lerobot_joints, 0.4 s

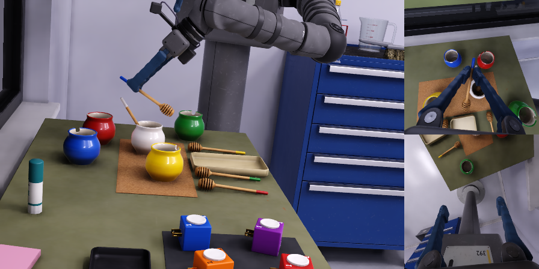R joints 102 19 -71 123 -112 127 -125, 306 -16 333, -1 0 -100, 16 -99 0, 124. L joints 69 19 -64 79 -118 79 -57, 631 -69 173, 13 -63 -76, -99 -10 -9, 6. Camera 1899 410 452, -93 -23 -27, -26 96 11
{"right_j1.pos": 102.4, "right_j2.pos": 18.7, "right_j3.pos": -71.2, "right_j4.pos": 123.4, "right_j5.pos": -112.1, "right_j6.pos": 127.1, "right_j7.pos": -125.2, "right_grip.pos": 100, "left_j1.pos": 68.8, "left_j2.pos": 18.7, "left_j3.pos": -64.3, "left_j4.pos": 78.8, "left_j5.pos": -118.5, "left_j6.pos": 78.6, "left_j7.pos": -57.0, "left_grip.pos": 5}

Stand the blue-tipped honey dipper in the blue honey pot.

{"right_j1.pos": 102.4, "right_j2.pos": 18.7, "right_j3.pos": -71.2, "right_j4.pos": 123.4, "right_j5.pos": -112.1, "right_j6.pos": 127.1, "right_j7.pos": -125.2, "right_grip.pos": 100, "left_j1.pos": 59.4, "left_j2.pos": 9.4, "left_j3.pos": -51.3, "left_j4.pos": 65.6, "left_j5.pos": -103.2, "left_j6.pos": 61.1, "left_j7.pos": -85.3, "left_grip.pos": 5}
